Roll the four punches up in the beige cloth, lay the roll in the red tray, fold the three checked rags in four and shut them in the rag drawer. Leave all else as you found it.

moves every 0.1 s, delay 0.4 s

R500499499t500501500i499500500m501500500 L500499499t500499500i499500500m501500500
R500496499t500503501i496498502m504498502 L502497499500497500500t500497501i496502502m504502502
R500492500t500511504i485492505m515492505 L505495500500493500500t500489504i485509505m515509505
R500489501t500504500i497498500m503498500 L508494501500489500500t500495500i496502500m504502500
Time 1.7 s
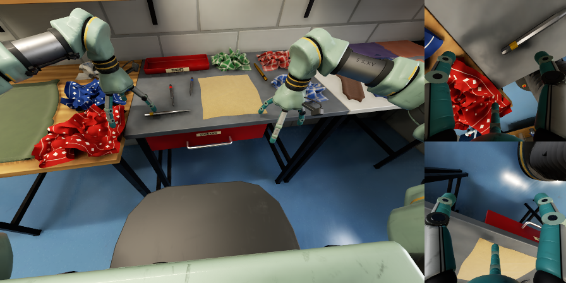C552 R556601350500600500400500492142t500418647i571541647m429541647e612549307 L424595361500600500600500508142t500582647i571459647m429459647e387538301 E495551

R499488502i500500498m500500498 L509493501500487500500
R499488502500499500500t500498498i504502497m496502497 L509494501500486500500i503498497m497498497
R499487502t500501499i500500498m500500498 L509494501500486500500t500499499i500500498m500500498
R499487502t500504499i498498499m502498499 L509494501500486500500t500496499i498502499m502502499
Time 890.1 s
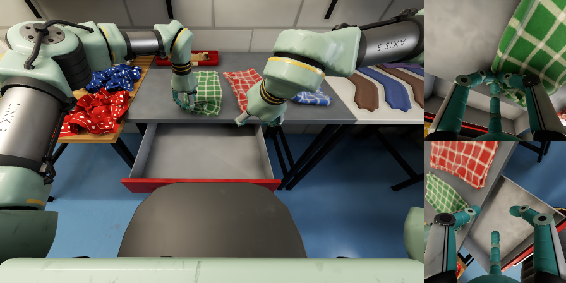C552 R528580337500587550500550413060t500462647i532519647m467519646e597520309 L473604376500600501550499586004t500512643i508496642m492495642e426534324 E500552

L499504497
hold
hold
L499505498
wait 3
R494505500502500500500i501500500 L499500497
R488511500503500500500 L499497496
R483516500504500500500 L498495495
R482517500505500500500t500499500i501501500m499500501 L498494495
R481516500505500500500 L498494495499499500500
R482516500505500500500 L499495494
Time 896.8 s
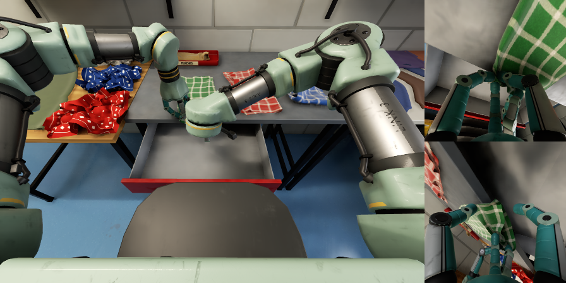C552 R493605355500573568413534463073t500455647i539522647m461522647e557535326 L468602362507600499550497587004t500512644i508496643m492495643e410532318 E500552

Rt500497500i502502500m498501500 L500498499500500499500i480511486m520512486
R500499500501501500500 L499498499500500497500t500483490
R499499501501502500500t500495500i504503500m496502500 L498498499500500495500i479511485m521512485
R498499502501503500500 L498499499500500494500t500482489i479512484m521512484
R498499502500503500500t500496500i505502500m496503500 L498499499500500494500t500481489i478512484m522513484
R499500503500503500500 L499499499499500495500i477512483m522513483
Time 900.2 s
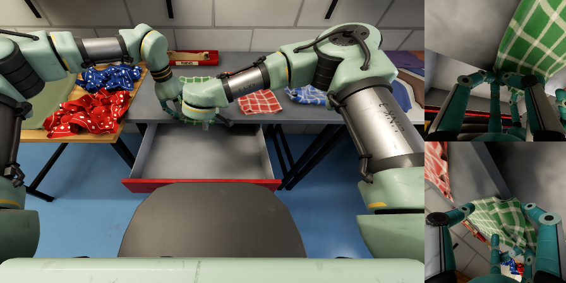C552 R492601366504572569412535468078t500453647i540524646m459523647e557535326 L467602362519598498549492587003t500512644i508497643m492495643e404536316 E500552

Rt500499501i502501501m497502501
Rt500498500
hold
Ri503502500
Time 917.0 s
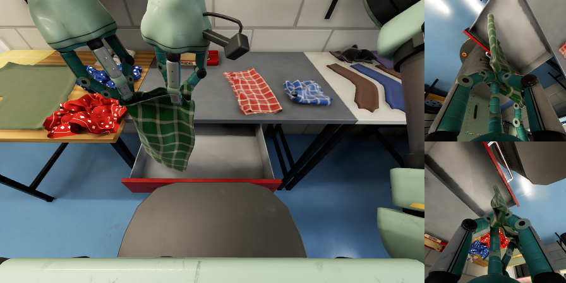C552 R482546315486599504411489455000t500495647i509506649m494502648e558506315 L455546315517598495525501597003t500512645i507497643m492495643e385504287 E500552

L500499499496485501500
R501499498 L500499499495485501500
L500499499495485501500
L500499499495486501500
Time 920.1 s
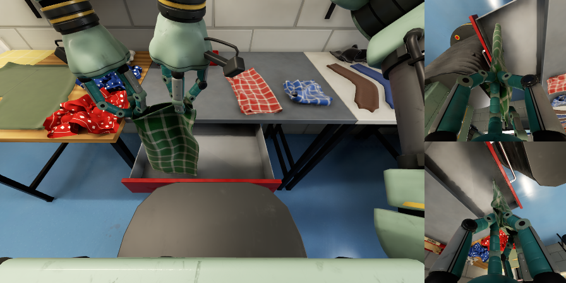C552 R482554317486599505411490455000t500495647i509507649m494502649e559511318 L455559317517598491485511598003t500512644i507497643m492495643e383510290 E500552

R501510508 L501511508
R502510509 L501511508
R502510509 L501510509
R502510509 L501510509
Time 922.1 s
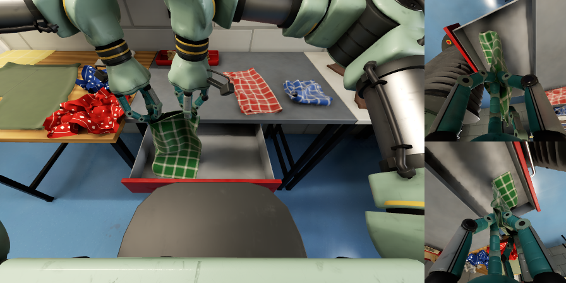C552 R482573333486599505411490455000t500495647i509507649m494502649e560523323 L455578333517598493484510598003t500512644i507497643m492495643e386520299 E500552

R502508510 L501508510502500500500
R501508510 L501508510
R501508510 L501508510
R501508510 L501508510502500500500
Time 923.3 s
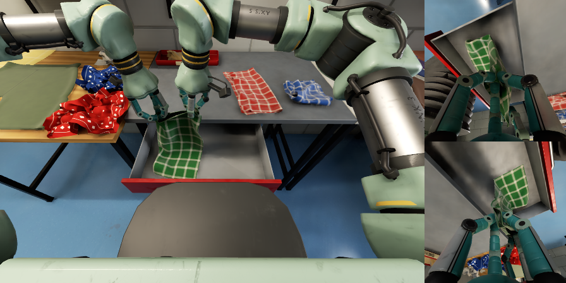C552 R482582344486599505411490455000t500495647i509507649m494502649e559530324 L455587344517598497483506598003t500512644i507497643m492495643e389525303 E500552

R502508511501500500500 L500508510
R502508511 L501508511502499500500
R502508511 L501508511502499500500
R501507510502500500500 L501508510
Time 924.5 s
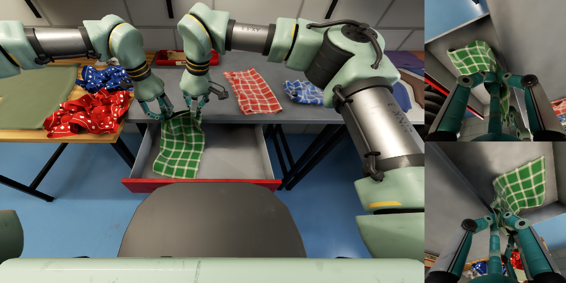C552 R482591355486599508411491455000t500495647i509507649m494502649e556536326 L455596356518598503483500599003t500512644i507497643m492495643e392530308 E500552

hold
hold
hold
hold
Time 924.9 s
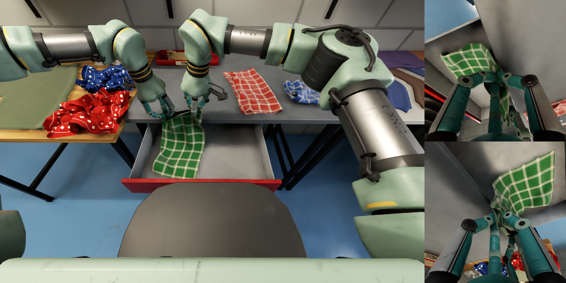C552 R482593358486599510411492455000t500495647i509507649m494502649e556537326 L455599358518598505482498598003t500512644i507497643m492495643e393531308 E500552

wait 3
R501499498
R501501497 L500500497
R501502495499500500500 L500502496
R501503494 L500503494500500501500
R500504493498500501500 L500503494
R500504493 L500503494
R500504493498499500500 L500503494
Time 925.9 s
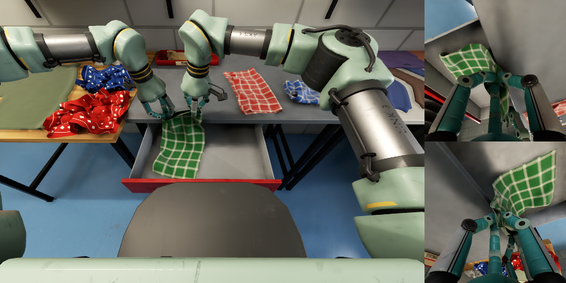C552 R482594358486599510411492455000t500495647i509507649m494502649e556537326 L455599358518598505482498598003t500512644i507497643m492495643e392531308 E500552

R500503493 L500503494
R500503493 L500503494499500500500
R500504493499500500500 L500503494
R500504494498500501500 L500503494
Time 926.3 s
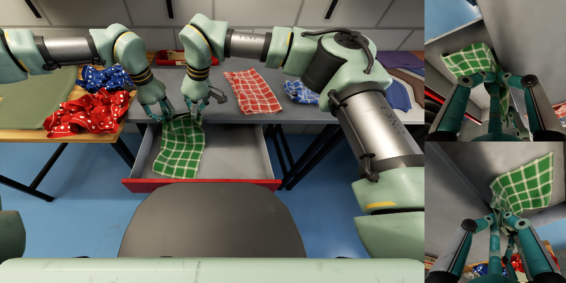C552 R482596356486599508411491455000t500495647i509507649m494502649e556539326 L455600357517598505482498598003t500512644i507497643m492495643e392532308 E500552

R501504494 L500503494
R500503494 L500503494
R500503493499500500500 L500503494
R500503493 L500502494500500501500
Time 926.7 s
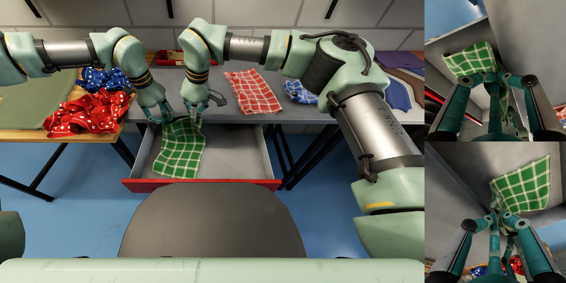C552 R482597354486599507411491455000t500495647i509507649m494502649e556540327 L454602355517598504482499598003t500512644i507497643m492495643e391533308 E500552

R500504493498500500500 L500503494
R501504493 L500503494499500501500
R501504494498499500500 L500503494
R500503494 L500503494
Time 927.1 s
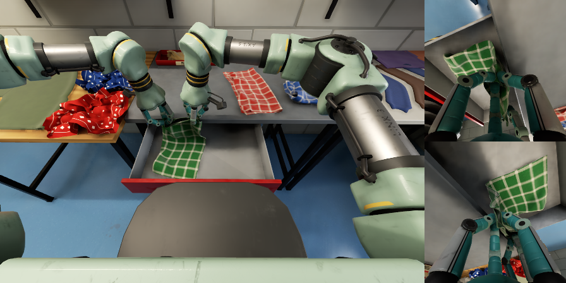C552 R481599353486599505411490455000t500495647i509507649m494502649e556541327 L454603353517598504482499598003t500512644i507497643m492495643e390533307 E500552

R500503494 L500503494
R500503493499500500500 L500503494
R500504493498500500500 L500503493
R500504493 L500503494
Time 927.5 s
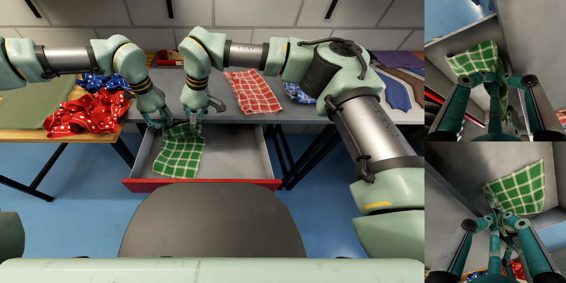C552 R481600351486599503412489455000t500495647i509507649m494502649e556542327 L454604352516599503483500598003t500512644i507497643m492495643e390534307 E500552

R500504493498500500500 L500503494499500500500
R500504493 L500502494
R500504493 L500502494
R500504494499500500500 L500502494
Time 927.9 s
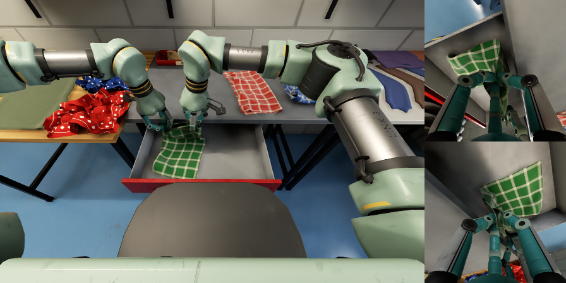C552 R481602349486599502412488455000t500495647i509507649m494502648e556543327 L454606350516599503482500598003t500512644i507497643m492495643e389535306 E500552

R501503494498500500500 L500503494500500501500
R501503494 L500503494
R500503493498499501500 L500503494
R500504493 L500503494
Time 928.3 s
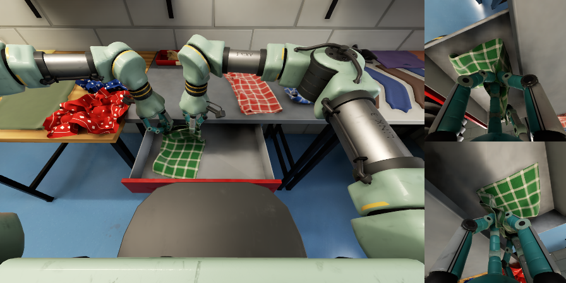C552 R480604347486599500412488455000t500495647i509507649m494502648e556544327 L453607348517599502483501598003t500512644i507497643m492495643e388535306 E500552

R500504493 L499503494499500500500
R500504494499500500500 L499503494
R500503494498500500500 L500503494
R500503493 L500503494
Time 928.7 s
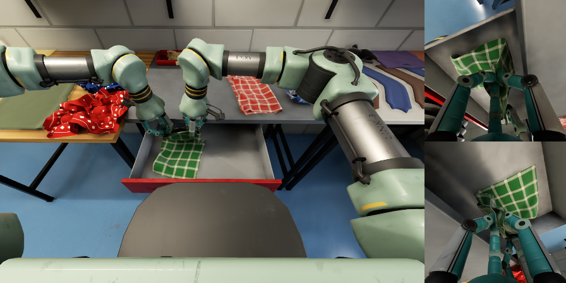C552 R480605345486599498412487455000t500495647i509507649m494502648e557546327 L453609347516599502483501598003t500512644i507497643m492495643e387536306 E500552

R500504493 L500503494
R500504493499500500500 L500503494
R501504494499500500500 L500503494499500501500
R500503494498500500500 L500503494
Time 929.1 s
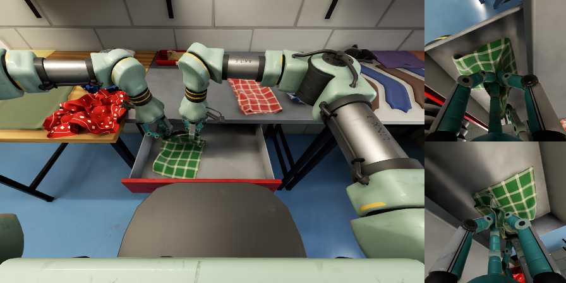C552 R480607343486599497412486455000t500495647i509507649m494502648e557547327 L453610345516599501483502598003t500512644i507497643m492495643e387537305 E500552

R500503494 L500503494
R500504493498500500500 L500503494
R500504493 L500503494
R500504493 L500502494
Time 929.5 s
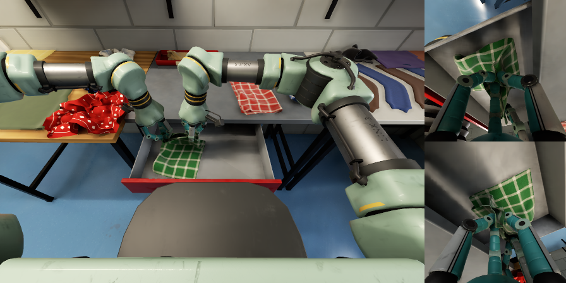C552 R480609341486599495412485455000t500495647i509507649m494502648e557549327 L453611344516599501483502598003t500512644i507497643m492495643e386538305 E500552

R500504493499499500500 L500502494
R500504493498499500500 L500503494
R500504493 L500503494499500500500
R500503494 L500503494
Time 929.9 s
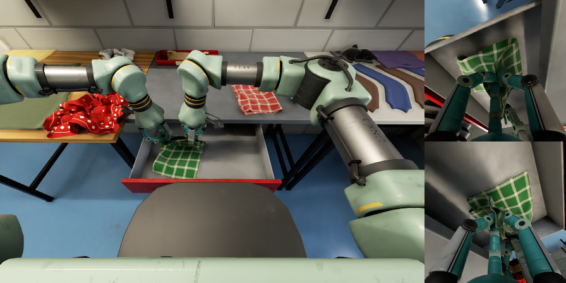C552 R479610340486599493412485455000t500495647i509507649m494502648e556550327 L452613342515599500483502598003t500512644i507497643m492495643e386538305 E500552

R500503494499500500500 L500503494
R500503494 L500503494
R500504493498500500500 L500503494
R500504493 L500503494
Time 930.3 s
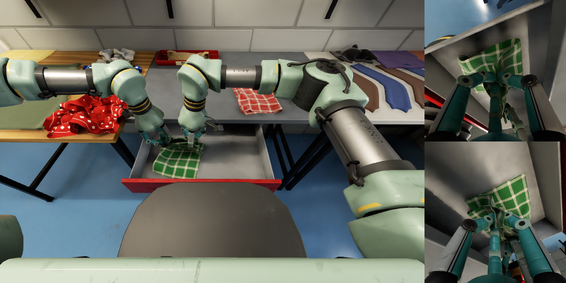C552 R479612338486599492412484455000t500495647i509507649m494502648e556551327 L452614340515599500483503598003t500512644i507497643m492495643e385539304 E500552

R500504493 L500503494500501501500
R500504494499500501500 L500503494
R501504494498500501500 L500502494499500501500
R501503494 L500503494
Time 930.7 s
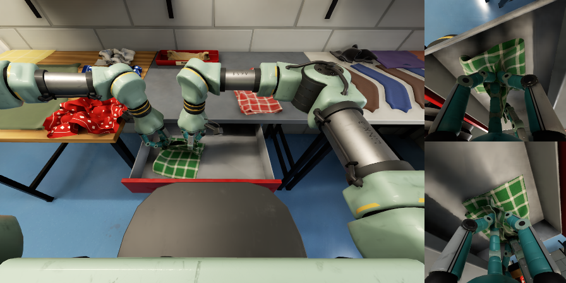C552 R479614336486599490412483455000t500495647i509507649m494502648e556553327 L452616338516599499483503598003t500512644i507497643m492495643e384540304 E500552

R500503494 L500503494
R500503494499499500500 L500503494
R500504493 L500503494
R500504493498499500500 L500503494
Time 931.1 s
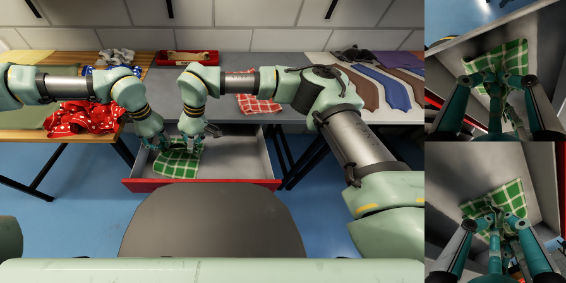C552 R479615334486598489412482455000t500495647i509507649m494502648e556554327 L452617337515599499483504599003t500512644i507497643m492495643e384540304 E500552

R500504493 L500503494499501500500
R500504493498500500500 L500503494
R500504494 L499503494
R500504494499500500500 L499503494
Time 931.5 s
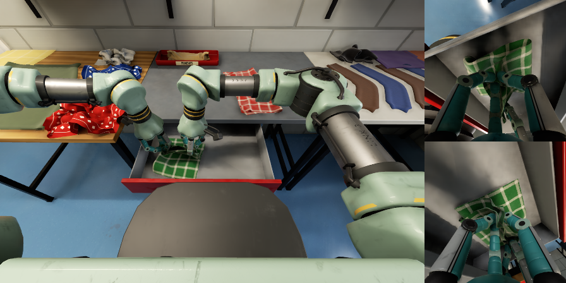C552 R478617332486598487413482455000t500495647i509507649m494502648e556556327 L452618335515599498483504598003t500512644i507497643m492495643e383541304 E500552

R500503494499500500500 L499503494
R500503493 L500503494
R500504493498500500500 L500503494
R500504493 L500502494499500501500
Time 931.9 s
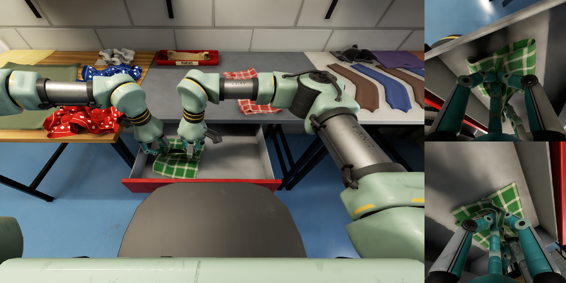C552 R478619330486598485413481455000t500495647i509507649m494502649e556557327 L451620333515599497484505599003t500512644i507497643m492495643e383542303 E500552

R500504494498500500500 L500502495
R500504494 L500502495
R500504494499500500500 L500503494
R500503493499499500500 L500503494
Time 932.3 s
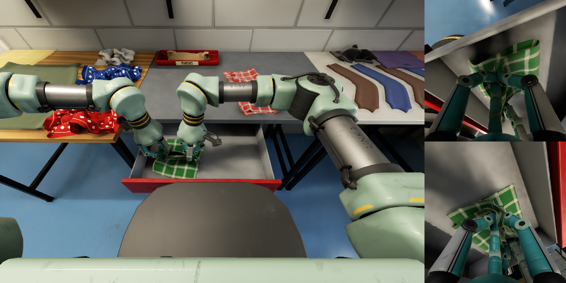C552 R478620328486598484413480455000t500495647i509507649m494502649e556559327 L451621332515599497484505599003t500512644i507497643m492495643e382543303 E500552

R500503493498499500500 L500503494
R500503493 L500503494
R500504494 L500503494
R500504494499500501500 L500503494499500500500
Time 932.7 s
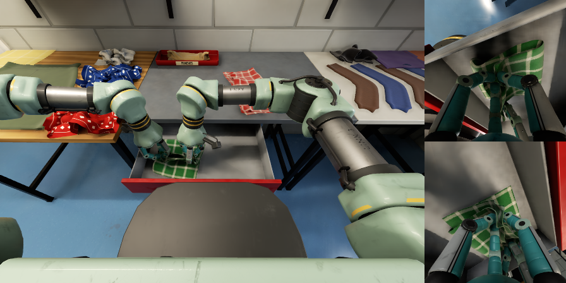C552 R478622327486597482413480456000t500495647i509507649m494502649e555560327 L451623330514599496484506598003t500512644i507497643m492495643e382544303 E500552

R500504493 L500503494e503500502
R501504493498500500500 L500503494
R500503494 L500503494
R500504494498500500500 L500503494
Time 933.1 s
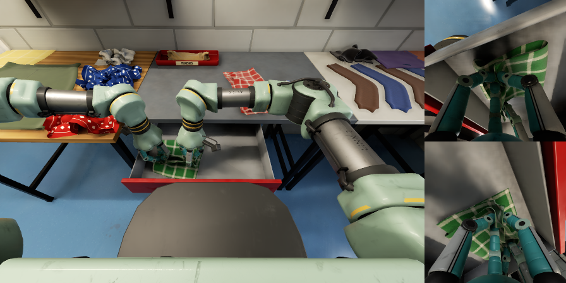C552 R477624325486597481413479455000t500495647i509507649m494502649e555562327 L450624329514599496484506598003t500512644i507497643m492495643e382545302 E500552

R500504494 L500503494
R500504494 L500503494499500501500
R500504494499500500500 L500503494
R500504493498500500500 L500503495
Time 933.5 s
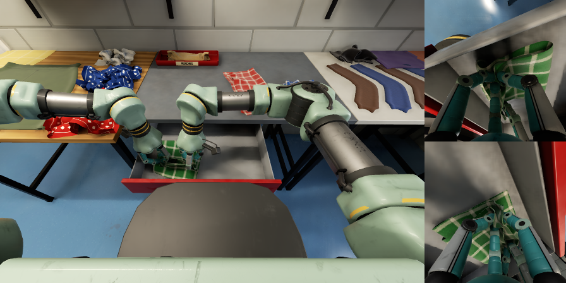C552 R477625323486597479413478456000t500495647i509507649m494502649e555563327 L450626327514599495484507598003t500512644i507497643m492495643e381545302 E500552

R500504493 L500503495
R500503493 L500503494
R500503494499499500500 L500503494
R500503494 L500502494
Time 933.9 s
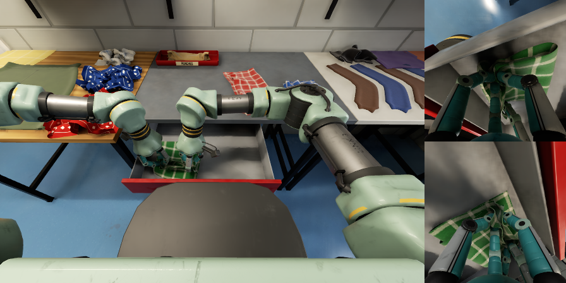C552 R477627321486596478413477456000t500495647i509507649m494502649e555565327 L450627325514599494484508598003t500512644i507497643m492495643e381545302 E500552

hold
R501501497499500500500
hold
hold
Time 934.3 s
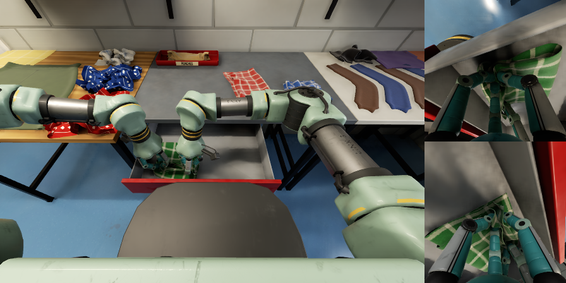C552 R477629319486596476413477456000t500495647i509507649m494502649e554566327 L450628324514599494484508598003t500512644i507497643m492495643e381546302 E500552

Rm536480465
Rt500526481i464478468m533482469 L500500498t500480488i477512482m523514482
Rt500515490i477485483m520489484 L500501497t500491495i489505493m511507493
R501500498t500496498i497497495m500501496 L500502497t500503501i504496502m496499502
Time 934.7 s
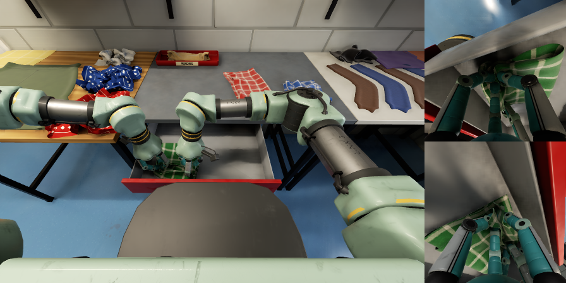C552 R476629319486596475413476456000t500495647i509507649m494502649e554567327 L450629323514599494484508598003t500512644i507497643m492495643e381547302 E500552

Rt500497499i498497497m499502498 L501502497t500508502i510493504m491495503
Rt500489500i504501497m493506499 L501501497t500508502i511492504m489495503
Rt500493501i501499498m495505500 L501501496t500507502i509494503m490495503
Rt500489501i505501498m491507500 Lt500504500i507495501m495497501
Rt500495500i504502500m495503500 L500500496t500504500i507496500m497498500
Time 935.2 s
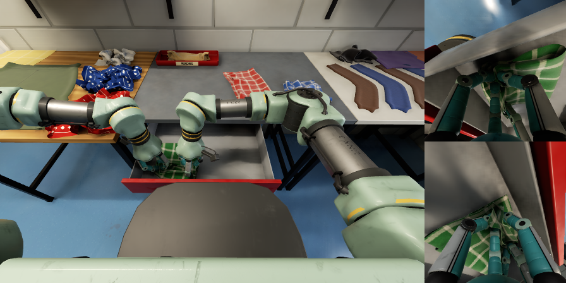C552 R477629318486596475413476456002t500493646i510507648m493503647e554567327 L450629323514599494484508598007t500514645i509496644m491494644e380547302 E500552

Lt500504500i507496501
Rt500498500i504502501m498501500 L501499497t500505500i507496500m497498500
L501499497t500505500i506497500
Rt500497500i503502500m497501500 L501499497t500507500i506497500m496498500
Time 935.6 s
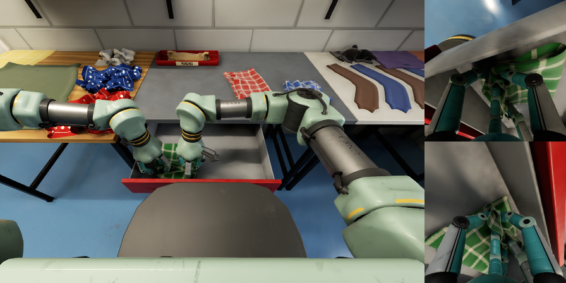C552 R477629318487596475413476456016t500483647i513507646m486509646e554567327 L450630322513599494484508598027t500521647i519489647m481489647e380547301 E500552

L501499497m497498500
Rt500496500i502502500m497501500 L501499497t500506500i505497500m495497500
L502499497t500505500i501500500
L502499497i498501500
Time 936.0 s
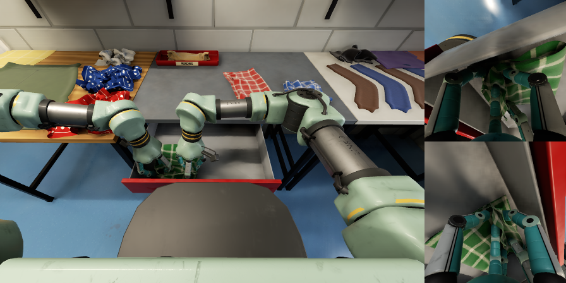C552 R477629318487596475413476456023t500480646i517509646m483510646e554567327 L450630321513599494484508598038t500527646i525485646m479488647e380547301 E500552

R501498499t500498501i501500500 Lt500498500i496503499m505502499
Lt500489497i488507496m514508495
Lt500482494i480511491m522513490
Lt500482494i480511491m521512490
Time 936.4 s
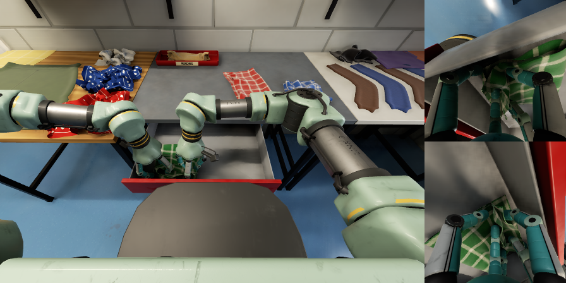C552 R477629318486596475413476456029t500477646i519511646m480511646e554567327 L450630320514599494484508598048t500533646i529483647m474485647e380548301 E500552

Lt500492498i491505497m509505497
Lt500500502i501500503m499499503
Lt500503503i503497504m497498504
Rt500501500 Lt500503503i504497503m496497504
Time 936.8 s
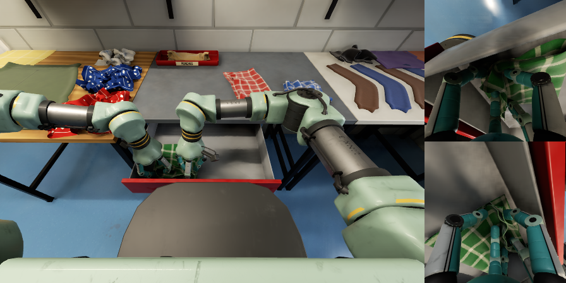C552 R477629318487596475413476456030t500476647i520511646m480511646e554567327 L450630320513599494484508598016t500520642i515492641m490494640e380548301 E500552

R500499500 Li504498502m496498503
Li503498502
Lt500501501i503499502m497498502
Li503499501
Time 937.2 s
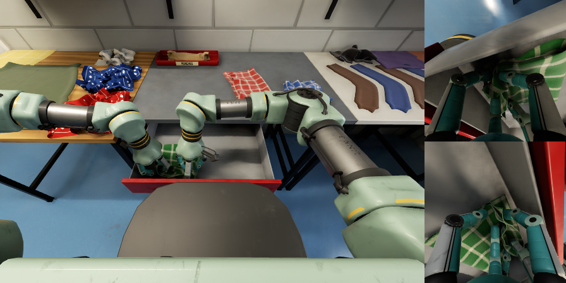C552 R477629318487596475413476456030t500476647i520511646m480511646e554567327 L450630320514599494484508598012t500517643i513492643m492495642e380548301 E500552

Lt500501501i502499501
Lt500501501m498499501
Li501499501
hold
hold
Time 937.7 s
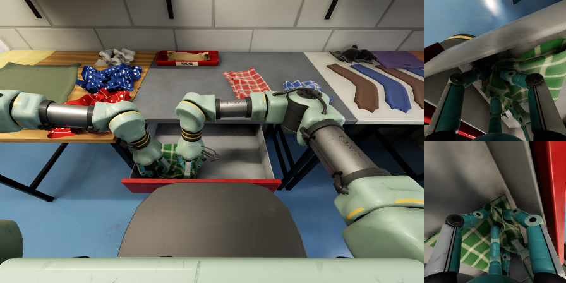C552 R476629319487596475413476456029t500477647i520511646m480511646e554567327 L450630320514599494484508598021t500520646i518490646m487492645e380548301 E500552

R501490499 L500489499
R501480499 L500479499
R501472500501500501500 L501471499
R501469500 L502469499t500504500i502499500m493496501
R502470500501500501500 L502468499t500510500i507496500m488493501
R503470500502500500500i501501500m500501500 L502469500
R505470501503500500500 L502469502
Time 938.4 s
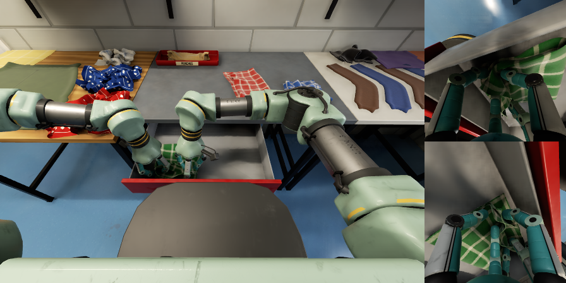C552 R476626319486596475413476456029t500477647i520511646m480511646e554564327 L450627320514599495483508598022t500520646i519489646m486492646e379545300 E500552

R507470502504501500500 L502469503
R508470503504501500500 L503469504
R510470503505501500500t500499500m499500500 L504469505e506481500
R511471504506501500500 L505469506
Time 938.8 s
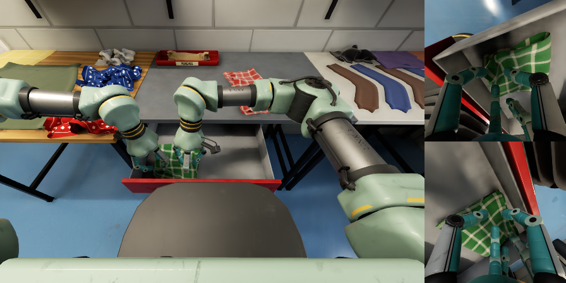C552 R477616319486596477413476456030t500477647i520511646m480511646e556557328 L450617320514599495484508598040t500529646i524486646m476486647e379540299 E500552

R513471504507501500500 L505470507
R514471505508501500500 L505470508
R514473505508501500500 L505471508
R511481504506501500500 L503478506
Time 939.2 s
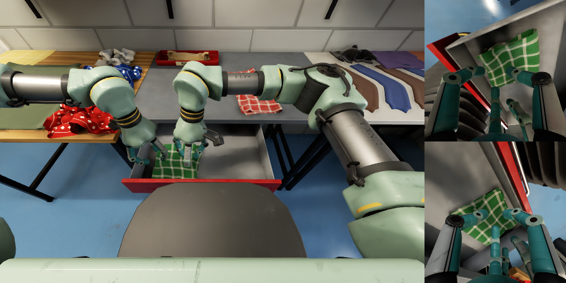C552 R479607320486597482413479455031t500477647i521512646m480512646e559550327 L451607322514599495484508598043t500530646i526485646m474485647e380534298 E500552

R506489502
hold
hold
L501499499
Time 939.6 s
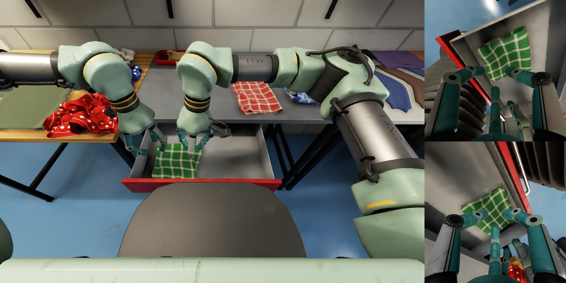C552 R483598323485598491412483455032t500476647i521512646m479512646e563543327 L452598325513599495484508598043t500530646i526485646m474485647e382528298 E500552

hold
R506496501501497499500t500499500i501500500 L504497499500499501500t500501500i501499500m499499500
R515492505502491498500 L508495500502496502500
R524488510503486497500m499501500 L512492500503494504500i501499500m499499500
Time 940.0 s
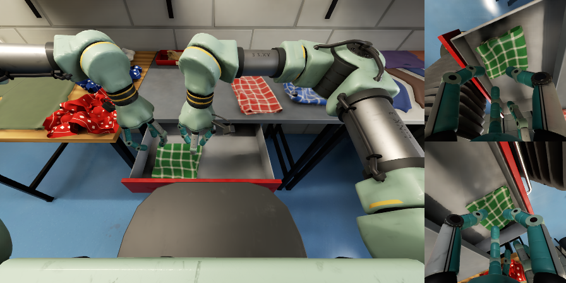C552 R484596323485599492412483455032t500476647i521512646m479512646e563542326 L452596325513599494484508598043t500530646i526485646m474485647e382528298 E500552

R530486512503482497500 L515490500504493504500
R531486513504481496500 L516489500504492504500t500501500i501500500m499500500
R531486514504481496500 L516490500505492504500
R530487514504481496500t500499500i501501500m499500500 L516490500505492504500t500502500i501500500
R530488514503481497500 L517491500505492503500
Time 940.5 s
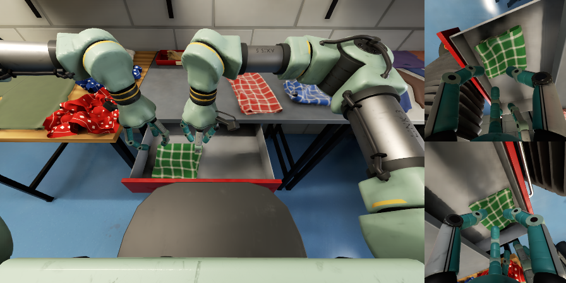C552 R489594325488599493417486446033t500475647i521512647m479512646e567538325 L454594326511599497479505598045t500531646i527484646m473484647e385526300 E500552

R531489514503481497500t500499500 L518491501505492503500i501499500m499499499
R531489515503482497500 L519492501505492503500m499499499
R530490515503482497500 L519492501505492502500t500501500i501499500m498499500
R530491516503482497500 L519493501505492502500
